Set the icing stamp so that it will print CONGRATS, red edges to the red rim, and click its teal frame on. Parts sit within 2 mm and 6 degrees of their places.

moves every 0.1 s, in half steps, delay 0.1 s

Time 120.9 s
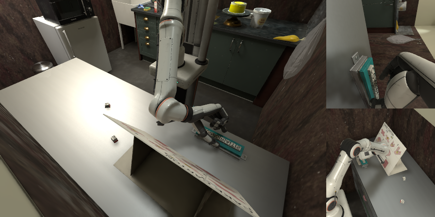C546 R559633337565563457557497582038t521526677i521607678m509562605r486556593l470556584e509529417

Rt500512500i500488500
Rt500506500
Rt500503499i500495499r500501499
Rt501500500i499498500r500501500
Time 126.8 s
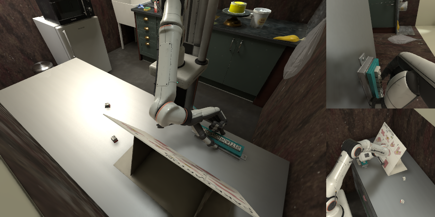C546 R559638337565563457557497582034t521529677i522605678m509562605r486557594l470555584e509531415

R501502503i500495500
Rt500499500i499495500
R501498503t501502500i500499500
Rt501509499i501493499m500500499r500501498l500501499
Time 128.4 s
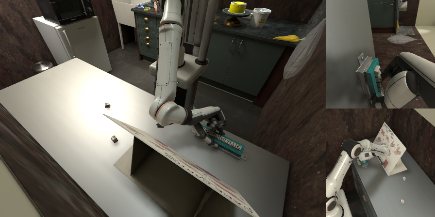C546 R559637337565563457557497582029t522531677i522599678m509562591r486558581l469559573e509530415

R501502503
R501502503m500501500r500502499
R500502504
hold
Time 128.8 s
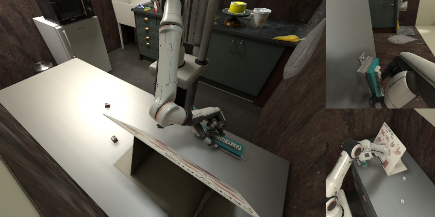C546 R559638337565563457557497582029t522531677i522599678m509564589r486560580l469559572e509531415

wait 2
R499498502t500510498i501491498
R499498502502500501500t500501500i500500501
Rt500499500i500501500
R501496503t500498500i500501500
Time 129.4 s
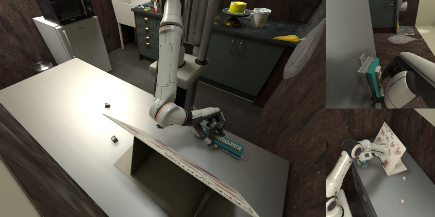C546 R559638337565563458557496582031t521530677i522601679m509564589r486561579l469559572e509531415

Rt500498500i500501499
R501494503t500498500i500502500
R499484502t500493500i500508500m500499506r500498505l501498505
R498472503t500489500i500513500m500499508l500498505
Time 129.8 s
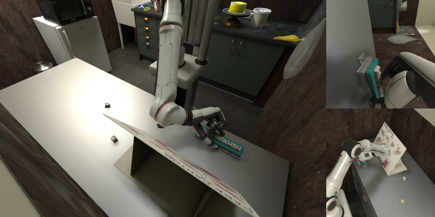C546 R559637337565563458557496582035t521527677i522603678m509564589r486561579l469559572e509531415

R498452503t500489500i499514500m500500508r500497510l501497508
R500432504m500500508l500499505
R499410509m500499507r500500505l500500504
R496398519m500499506r500500503l501500502
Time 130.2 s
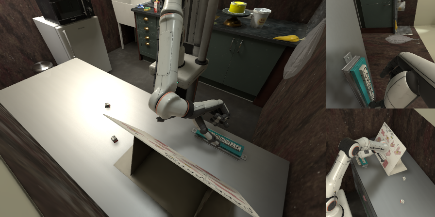C546 R559626337565563458557497582054t521516677i521618678m509563601r486557590l469556581e509526419

R492398537500500500500r500500503l501500502
R488412556l501500502
R485440568l500500502
R485472568l500499502
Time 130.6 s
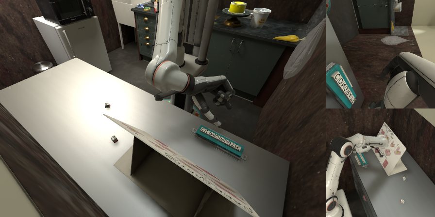C546 R557605346564563457558497582054t521515677i521618678m509562605r486558593l470556583e510514432

R489496554r500499501
R493508535
R496508519l501500500
hold
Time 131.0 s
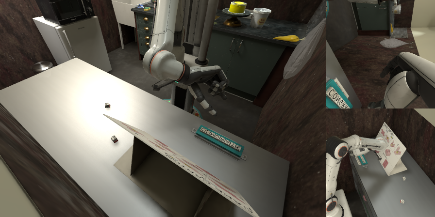C546 R555605356565563457557497582054t521515677i521618678m509562605r486557594l469555585e510509442

hold
hold
hold
hold
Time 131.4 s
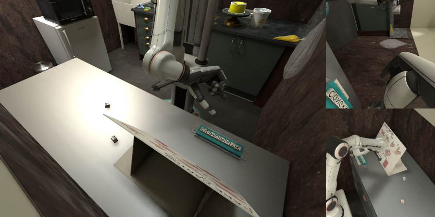C546 R555605357565563458557497582054t521515677i521618678m509562605r486557594l470555585e510509441

hold
hold
hold
hold
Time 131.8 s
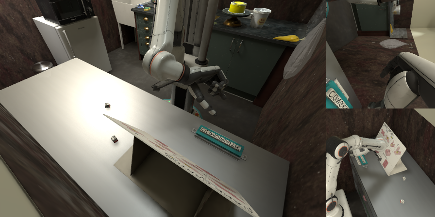C546 R555605357565563458557497582054t521515677i521618678m509562605r486557594l470555585e510509441

hold
hold
hold
hold
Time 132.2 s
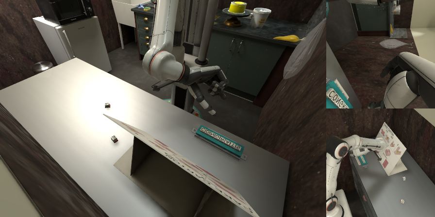C546 R555605357565563458557497582054t521515677i521618678m509562605r486557594l470555585e510509441

done
